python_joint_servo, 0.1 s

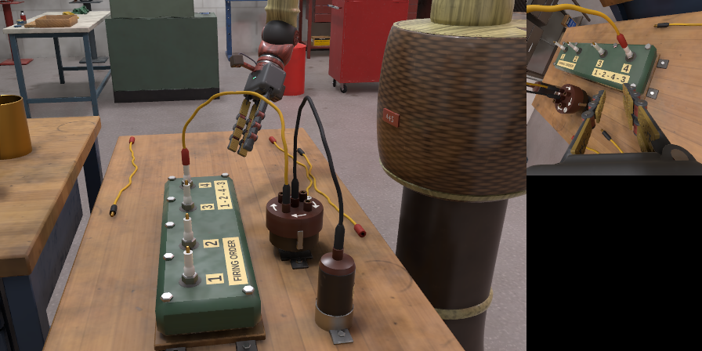R joints 34 29 53 94 96 42 45, 503 -93 147, 47 49 -73, 24 -87 -43, 35. Torso joints 465. Base. Camera 803 908 512, -30 -87 -39, -95 32 0
arm.servo_j([0.590, 0.504, 0.931, 1.634, 1.676, 0.741, 0.777])
arm.gripper.move(0.035)
torso.move(0.465)
base.move(0.000, 0.000, 0.000)

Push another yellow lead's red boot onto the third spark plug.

arm.servo_j([0.538, 0.486, 0.896, 1.768, 1.754, 0.664, 1.076])
arm.gripper.move(0.036)
